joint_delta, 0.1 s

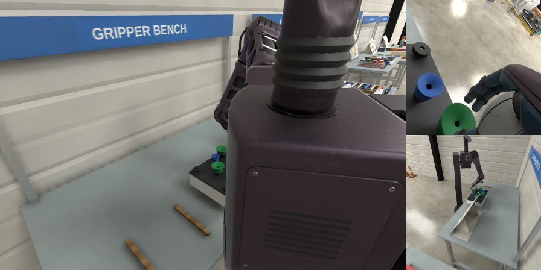R joints -1 115 -64 117 -81 60 5, 93 -477 173, 0 0 -100, -100 2 0, 33, tips 12 15 105, 20 62 106, 5 59 106, -8 34 55, -18 33 50. Torso joints 792. Base. Camera 101 228 635, 20 -86 -47, -98 -22 -3

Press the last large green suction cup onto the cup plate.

R501502499500502500498490t501506499i500496499m500498499r500500499l500500499 B500500500
